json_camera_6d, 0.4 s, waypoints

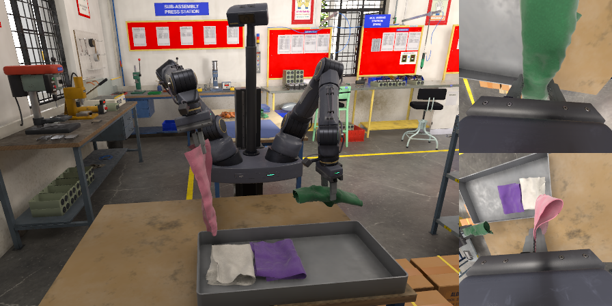R -89 -8 957, 23 95 20, -97 23 6, 3. L 364 148 1086, 12 93 34, -19 -31 93, 47. Base. Camera 665, -3 -95 -32
{"right": {"position": [-0.089, -0.008, 0.957], "rotation": [-0.007, 0.211, -0.978, -0.972, 0.227, 0.056], "gripper": 0.003}, "left": {"position": [0.364, 0.148, 1.086], "rotation": [-0.973, 0.179, -0.144, -0.195, -0.312, 0.930], "gripper": 0.047}, "base": [0.000, 0.000, 0.000]}

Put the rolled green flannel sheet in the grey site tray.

{"right": {"position": [-0.089, -0.008, 0.957], "rotation": [-0.007, 0.211, -0.978, -0.973, 0.226, 0.055], "gripper": 0.001}, "left": {"position": [0.360, 0.157, 1.056], "rotation": [-0.986, 0.081, 0.143, 0.110, -0.322, 0.940], "gripper": 0.037}, "base": [0.000, 0.000, 0.000]}
